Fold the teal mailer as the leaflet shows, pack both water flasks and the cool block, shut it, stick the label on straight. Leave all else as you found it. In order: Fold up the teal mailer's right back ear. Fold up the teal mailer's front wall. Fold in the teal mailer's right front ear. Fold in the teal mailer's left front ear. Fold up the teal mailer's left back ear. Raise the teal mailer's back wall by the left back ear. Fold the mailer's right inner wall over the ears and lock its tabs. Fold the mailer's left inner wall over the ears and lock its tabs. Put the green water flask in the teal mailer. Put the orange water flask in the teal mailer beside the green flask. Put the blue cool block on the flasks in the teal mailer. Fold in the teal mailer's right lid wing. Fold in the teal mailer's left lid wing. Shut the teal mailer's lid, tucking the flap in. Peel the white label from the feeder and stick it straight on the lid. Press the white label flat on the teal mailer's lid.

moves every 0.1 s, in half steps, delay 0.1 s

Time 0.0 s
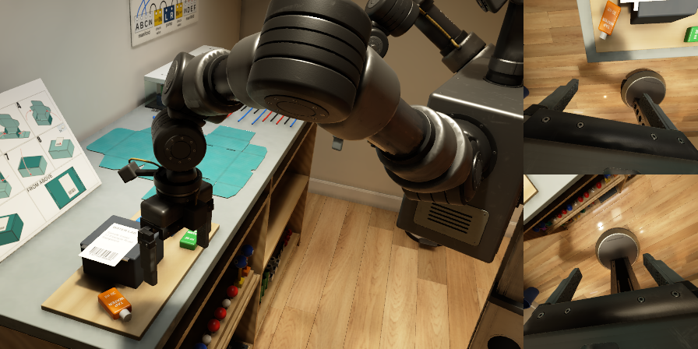C529 R558611496500600500557500582110e578530554 L475629403500600500557500582110e511531360

hold
R500494500 L500494500
R500482500e500482500 L500482500e500482500
R502466501e500466500 L500466500e500466500
R502454501e502456501 L502452501e502456501
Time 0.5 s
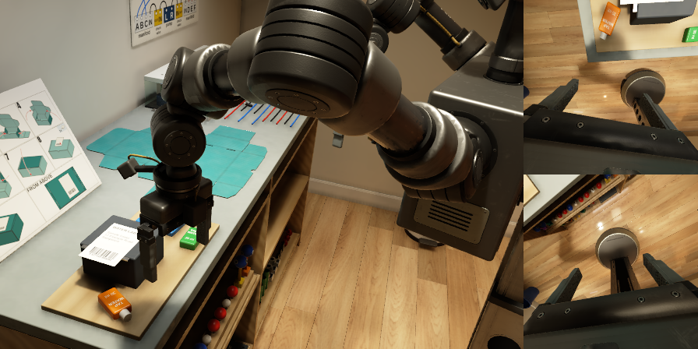C529 R558608496500600500557500582110e578529554 L475626403500600500557500582110e512530360

R502450501e503454499 L502450501e504454500
R500452500e503454499 L500452500e503456499
R500458500e500458500 L500458500e500458500
R500458500e500458500 L500458500e500458500
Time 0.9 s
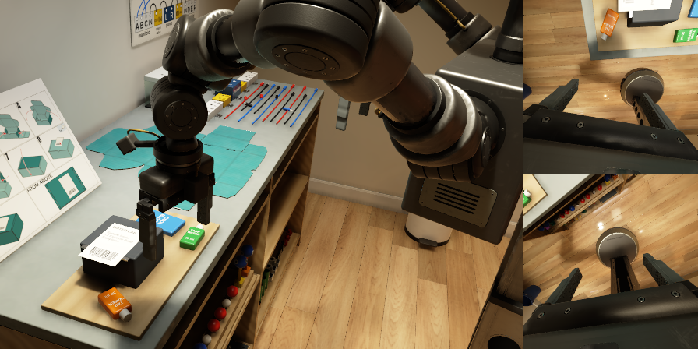C529 R558598496500600500557500582110e579519554 L475616403500600500557500582110e512521360

R500460500e500460500 L500460500e500458500
R500462500e498462499 L500462500e498462499
R500476500e493470501 L502476501e494470499
hold
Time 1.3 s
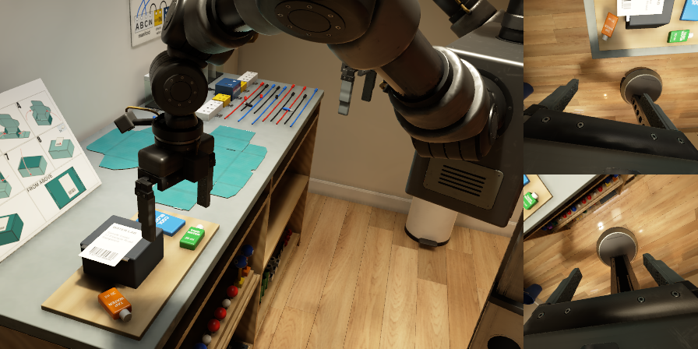C529 R558591496500600500557500582110e578511554 L475608403500600500557500582110e512512360

L500500500
hold
hold
hold
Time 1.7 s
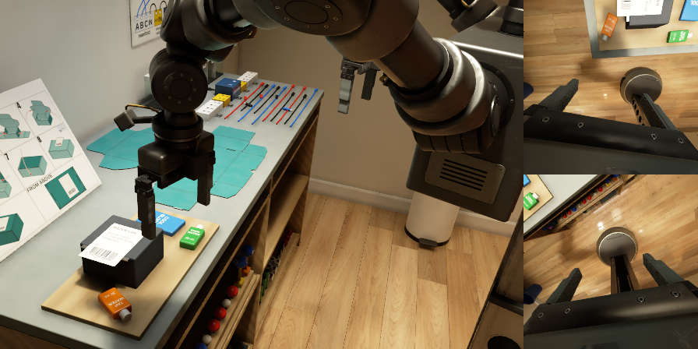C529 R558590496500600500557500582110e578509554 L475607403500600500557500582110e511510360

B500500499
B503500494
B506500485
B510500476
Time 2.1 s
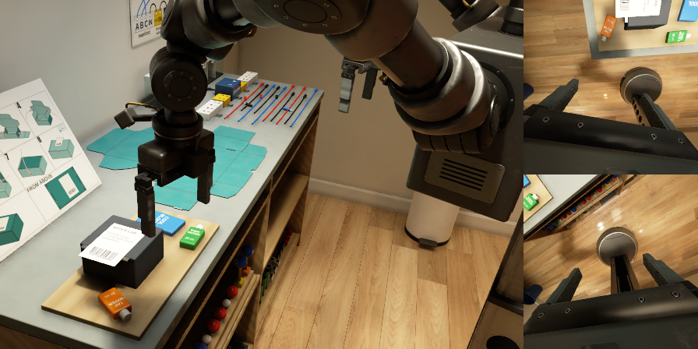C529 R558589497500600500558500582110e578509555 L475607404500600500558500582110e510510361

R499500506 L497500505 B513500468
B516499460
L500498504 B519499452
L501498503 B522499445
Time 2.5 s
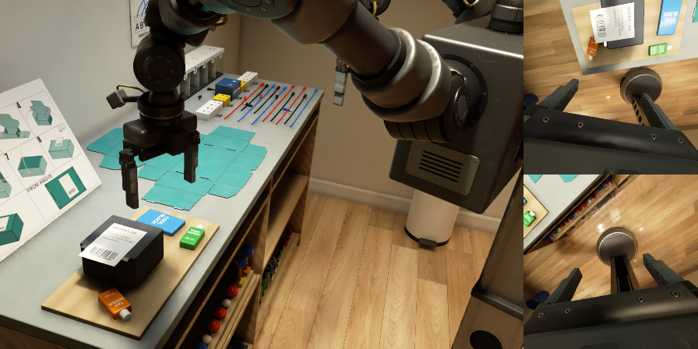C529 R558589506500600500565500576110e583509562 L466607421500600500565500576110e498510375

B525499440
B527498434
L500500504 B529498428
R503500504 B531498424
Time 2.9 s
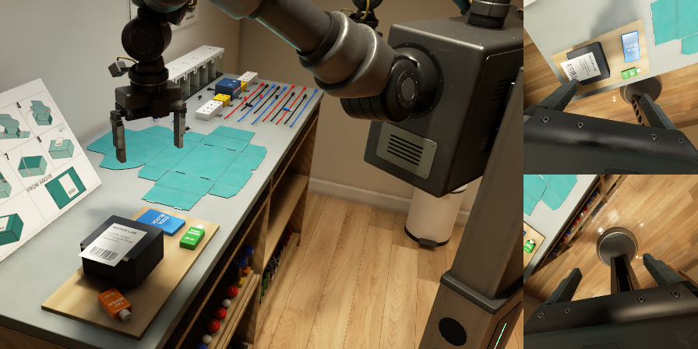C529 R561589526500600500579500561110e595509574 L454607462500600500579500561110e478510406

B532498422
B533497420
R503500499 B534497416
B534497418
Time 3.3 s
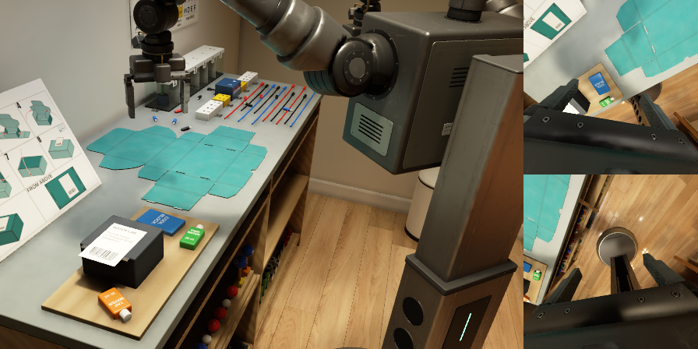C529 R570589549500600500592500540110e614509587 L451607513500600500592500540110e461510451

B534497419
B533497419
B532497422
B531497425
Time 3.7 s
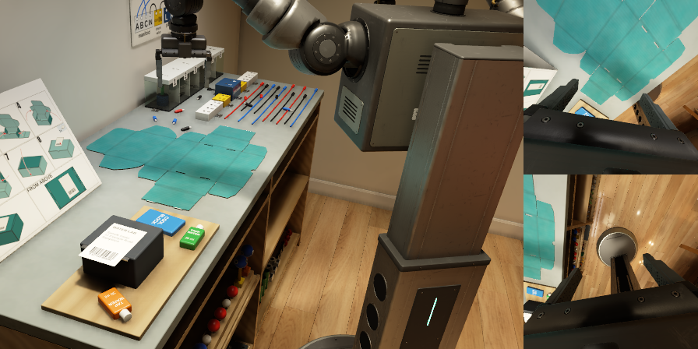C529 R584590570500600500599500517110e636509595 L460607564500600500599500517110e454510501

B530498428
B527498434
B525498438
B522498445
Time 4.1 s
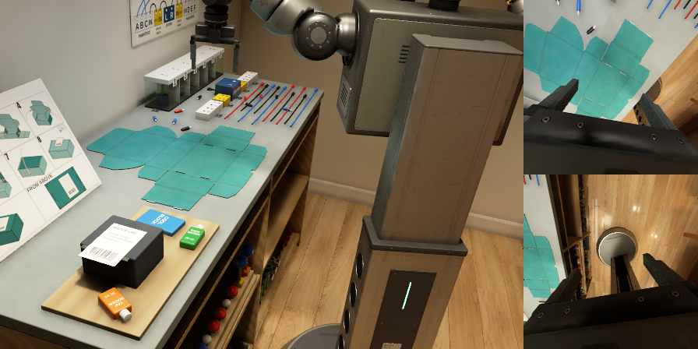C529 R600590584500600500600500495110e657509598 L477607605500600500600500495110e459510546

B520498452
B517499460
L497498496 B514499467
B510499475
